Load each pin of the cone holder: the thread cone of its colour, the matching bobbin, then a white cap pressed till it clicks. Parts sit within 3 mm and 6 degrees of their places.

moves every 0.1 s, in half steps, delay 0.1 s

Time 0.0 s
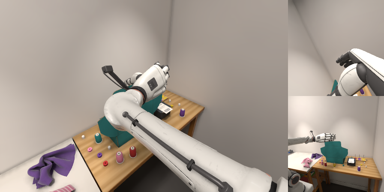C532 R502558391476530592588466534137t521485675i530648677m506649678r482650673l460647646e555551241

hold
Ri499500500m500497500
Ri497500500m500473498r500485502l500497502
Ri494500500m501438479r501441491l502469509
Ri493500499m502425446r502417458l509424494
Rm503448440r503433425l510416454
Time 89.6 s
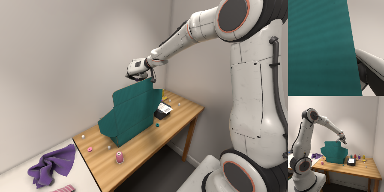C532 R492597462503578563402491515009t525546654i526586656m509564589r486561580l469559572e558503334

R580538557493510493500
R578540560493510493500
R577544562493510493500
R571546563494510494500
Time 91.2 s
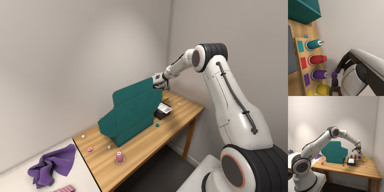C532 R531641506519583552406501533009t525546654i526586656m509564589r486561580l469559572e562537374

Rm500499503r500499502l501499502
R499496497m500499504r500499503l501499503
Rm500500504
hold
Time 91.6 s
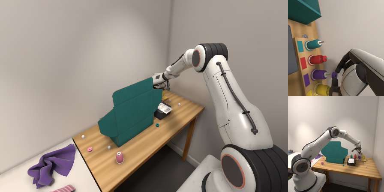C532 R531641506519583553406500534009t524545654i525587657m509563592r486560582l469558574e562537374

R498498496
hold
R498498496
Rr500500501l501499501
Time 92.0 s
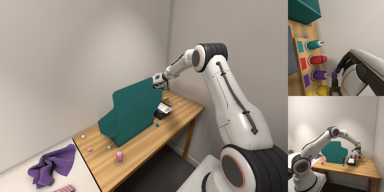C532 R530641505519583553406500534009t524545654i525587657m509563594r486560583l469558575e562537374

hold
hold
R501504498503500499500
R502512497505500496500
R502518497504500498500
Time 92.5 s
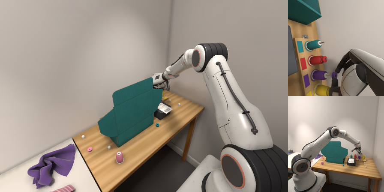C532 R530641506519582553406500534009t524545654i525587657m509563594r486559584l470557576e562537374

R501516498
R501518498
R499520497
R499520497
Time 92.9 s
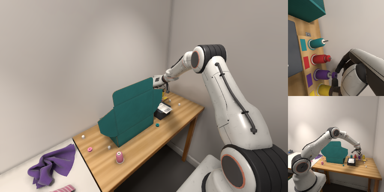C532 R531645506520581554406501534009t524545654i525587657m509563594r486559584l470557576e562538375

R499516497
R501506498
R501500498
hold
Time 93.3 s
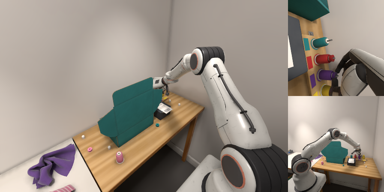C532 R531649506520581554406501534009t524545654i525587657m509563594r486559584l470557576e562540376

hold
R499496497i500498499
Rt500501500i500499500
Rt500499500i500501500
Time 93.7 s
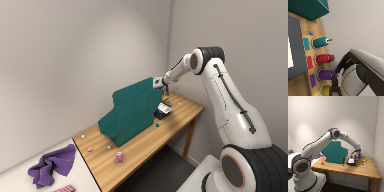C532 R531649506520581554406501534009t524545654i525587657m509563594r486559584l470557576e562540376

Rt500498500i500501500
R501496498t500498500i500502500
R501494498t500497500i500503500
R499486497t500495500i499506500m500500502r500499501l500500501
